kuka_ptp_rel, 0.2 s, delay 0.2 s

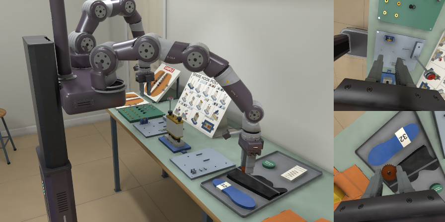R joints 39 75 11 52 0 42 -19, 466 -514 133, 0 1 -100, 34 94 1, 34. L joints 13 30 42 90 1 18 -104, 412 268 203, 0 -1 -100, 100 0 0, 30. Torso joints 917. Base. Camera -273 -1250 742, 44 82 -36, 88 -47 1

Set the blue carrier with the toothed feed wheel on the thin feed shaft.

R: PTP_REL {A1 0.02, A2 -0.18, A3 0.11, A4 0.20, A5 0.02, A6 -0.15, A7 -0.03}
R: GRIP(0.1)
L: PTP_REL {A1 0.26, A2 7.88, A3 0.53, A4 -5.48, A5 -0.27, A6 -2.95, A7 0.03}
L: GRIP(62.5)
